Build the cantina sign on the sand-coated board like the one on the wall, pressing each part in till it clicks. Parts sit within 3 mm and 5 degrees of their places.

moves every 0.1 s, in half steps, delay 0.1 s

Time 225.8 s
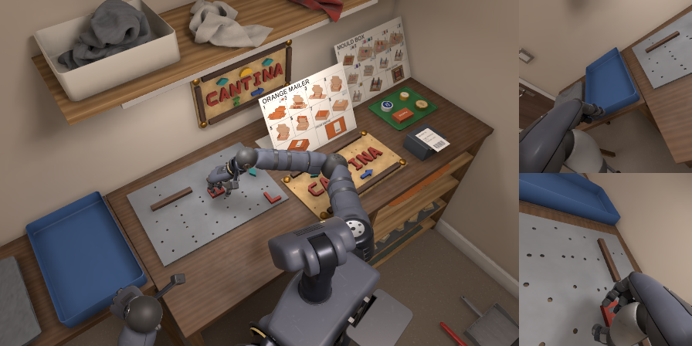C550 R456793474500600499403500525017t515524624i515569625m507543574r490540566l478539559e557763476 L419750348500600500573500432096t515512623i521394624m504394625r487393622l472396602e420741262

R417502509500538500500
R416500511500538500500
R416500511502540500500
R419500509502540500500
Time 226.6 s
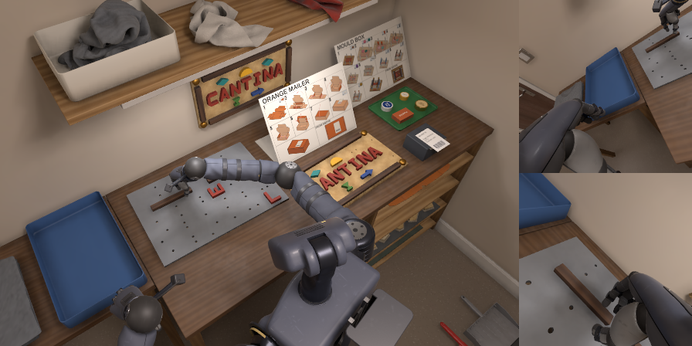C550 R419793478500600499432501573017t515524624i515569625m506543574r490540566l478539559e516759464 L419750347500600500573500432096t515512623i521394624m504394625r487393622l472396602e420741262

R455532505502524500500
R477532506502514500500
R492518503
hold
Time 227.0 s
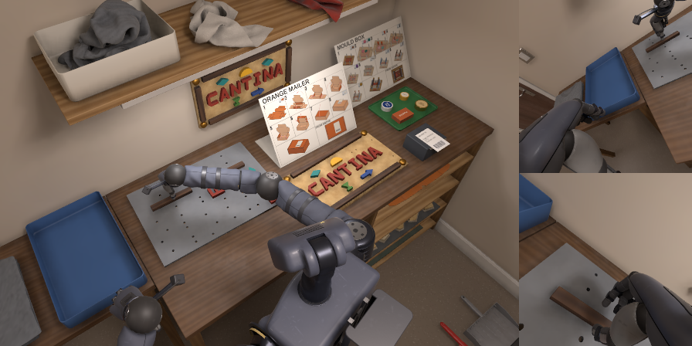C550 R409798479500600500447500585017t515524624i515569625m506543574r490540566l478539559e503758453 L419750347500600500573500432096t515512623i521394624m504394625r487393622l472396602e420741262

hold
hold
R500510500
R500522500498500500500
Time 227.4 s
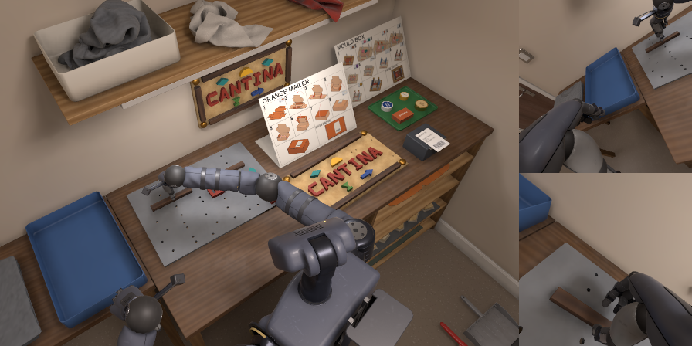C550 R409799479500600500447500585017t515524624i515569625m506543574r490540566l478539559e503758452 L419750347500600500573500432096t515512623i521394624m504394625r487393622l472396602e420741262

R500528500
R500526500
R500520500e504506500
R502514500e504500502
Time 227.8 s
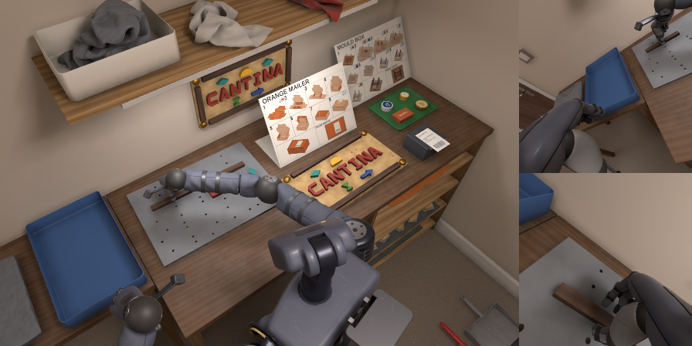C550 R408804479500600499447501585017t515524624i515569625m506543574r490540566l478539559e503761452 L419750347500600500573500432096t515512623i521394624m504394625r487393622l472396602e420741262

hold
hold
hold
Rt500506500i500496500
hold
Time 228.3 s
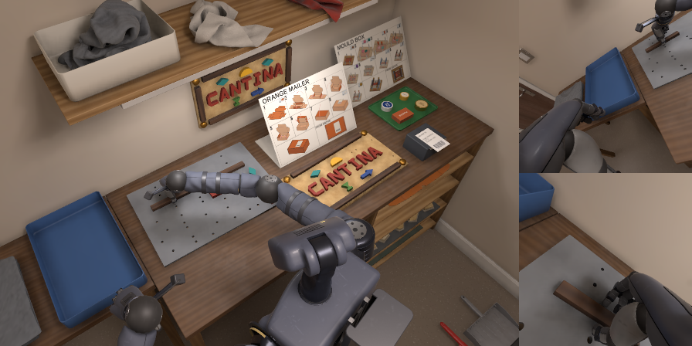C550 R409805479500600499447500585016t515525624i515569625m506543574r490540566l478539559e503761452 L419750347500600500573500432096t515512623i521394624m504394625r487393622l472396602e420741262

hold
Rt500505500i500496500
Ri500496500
Rt500501500i500499500
Rt501508497i501493498m500500499r500500499
Rt502515495i503486495m500500497r500500497l500500497
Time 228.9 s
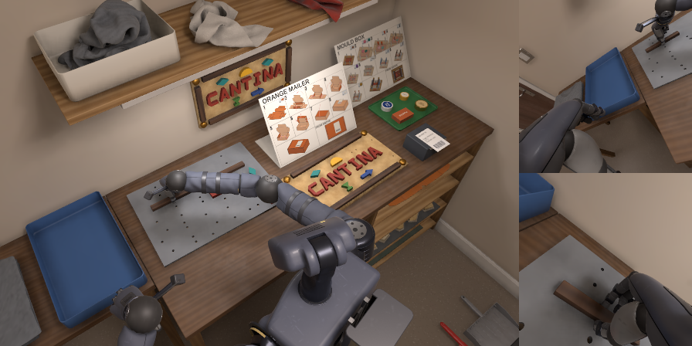C550 R409805479500600499447500585009t515530625i515565626m507543574r490540566l478539559e503761452 L419750347500600500573500432096t515512623i521394624m504394625r487393622l472396602e420741262

Rt502520493i503481493l501500497
Rm500500497r500500497
R500494500m500500497r500500497l501501498
R500486500m500500497l500500498
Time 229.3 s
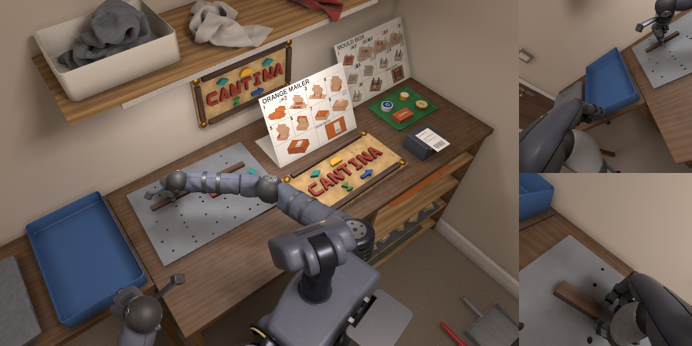C550 R409805479500600499447500585006t515532624i515563625m507544571r490540563l479539557e503761452 L419750347500600500573500432096t515512623i521394624m504394625r487393622l472396602e420741262

R502472498m500500497r500500497l500500498
R508456499500496500500m500500497r500500497l500500498
R530450501500488500500
R564454501500476500500m500500497r500501497l500501498
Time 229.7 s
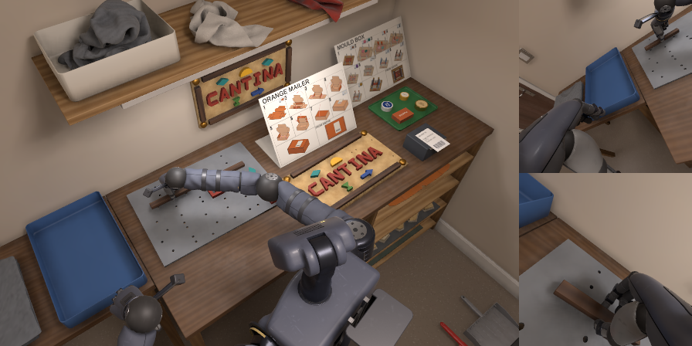C550 R409800479500600499446501584006t515532624i515563625m507544568r491540560l479540554e504759453 L419750347500600500573500432096t515512623i521394624m504394625r487393622l472396602e420741262

R592470502500468500500
R604488503498464500500m500500497l500501498
R607498500498460500500m500501498r499501499e620510562
R605500499498460498500e620510547
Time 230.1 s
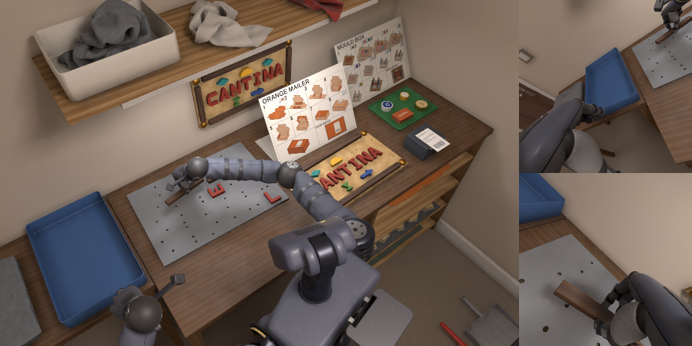C550 R426793480500600500429500571006t515532624i515563625m507544565r491541557l479541552e523760468 L419750348500600500573500432096t515512623i521394624m504394625r487393622l472396602e420741262

R605500499498460498500e617510535
R605500499498462500500r500502499l500501500e618508525
R607502500498462500500e619506517
R607502500498460498500e618500509
